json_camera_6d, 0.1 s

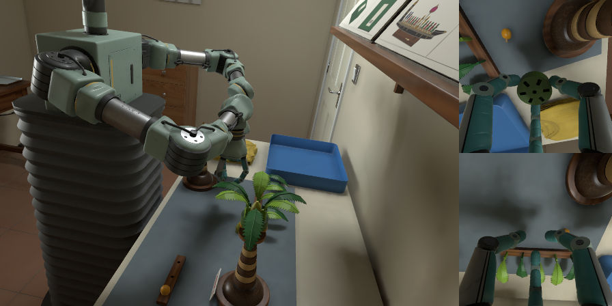R -5 86 1046, -12 90 42, 61 -27 75, 37, tips 0 -27 147, 23 13 146, -23 13 146. L 17 4 1221, -9 90 43, -100 -8 -5, 54, tips 0 34 146, 32 -18 146, -30 -17 146. Base. Camera 648, 10 -90 -43
{"right": {"position": [-0.005, 0.086, 1.046], "rotation": [-0.785, -0.340, 0.517, 0.608, -0.266, 0.748], "gripper": 0.037, "thumb": [0.000, -0.027, 0.147], "index": [0.023, 0.013, 0.146], "middle": [-0.023, 0.013, 0.146]}, "left": {"position": [0.017, 0.004, 1.221], "rotation": [0.012, 0.429, -0.903, -0.996, -0.079, -0.050], "gripper": 0.054, "thumb": [0.000, 0.034, 0.146], "index": [0.032, -0.018, 0.146], "middle": [-0.030, -0.017, 0.146]}, "base": [0.000, 0.000, 0.000]}

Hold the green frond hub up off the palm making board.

{"right": {"position": [0.017, 0.085, 1.111], "rotation": [-0.786, -0.334, 0.521, 0.608, -0.265, 0.748], "gripper": 0.037, "thumb": [0.000, -0.027, 0.147], "index": [0.023, 0.014, 0.146], "middle": [-0.023, 0.013, 0.146]}, "left": {"position": [0.007, -0.042, 1.274], "rotation": [0.090, 0.433, -0.897, -0.992, -0.046, -0.121], "gripper": 0.039, "thumb": [0.000, 0.031, 0.145], "index": [0.027, -0.016, 0.145], "middle": [-0.026, -0.015, 0.145]}, "base": [0.000, 0.000, 0.000]}
